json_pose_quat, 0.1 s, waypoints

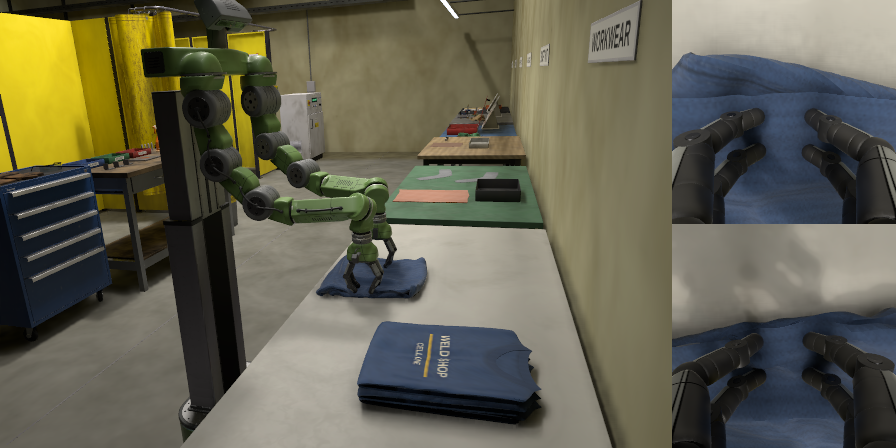R 536 -176 824, 1 1 -100, -100 2 -1, 34, tips 18 -25 146, 18 25 146, -18 25 146, -18 -25 147. L 542 42 824, 1 0 -100, 100 -1 1, 34, tips 19 25 147, 18 -25 147, -18 -25 147, -18 26 146. Base. Camera 871 -1580 1448, -27 92 -28, 96 27 -5
{"right": {"position": [0.536, -0.176, 0.824], "rotation": [0.005, -0.700, 0.714, 0.000], "gripper": 0.034, "thumb": [0.018, -0.025, 0.146], "index": [0.018, 0.025, 0.146], "middle": [-0.018, 0.025, 0.146], "ring": [-0.018, -0.025, 0.147]}, "left": {"position": [0.542, 0.042, 0.824], "rotation": [0.003, 0.712, 0.702, 0.004], "gripper": 0.034, "thumb": [0.019, 0.025, 0.147], "index": [0.018, -0.025, 0.147], "middle": [-0.018, -0.025, 0.147], "ring": [-0.018, 0.026, 0.146]}, "base": [0.000, 0.000, 0.000]}

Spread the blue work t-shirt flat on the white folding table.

{"right": {"position": [0.500, -0.176, 0.821], "rotation": [0.003, -0.700, 0.714, 0.001], "gripper": 0.036, "index": [0.018, 0.028, 0.147], "middle": [-0.018, 0.026, 0.146], "ring": [-0.018, -0.024, 0.146]}, "left": {"position": [0.504, 0.044, 0.821], "rotation": [0.003, 0.708, 0.706, 0.003], "gripper": 0.036, "thumb": [0.018, 0.025, 0.146], "index": [0.018, -0.026, 0.146], "middle": [-0.018, -0.026, 0.148]}, "base": [0.000, 0.001, 0.000]}
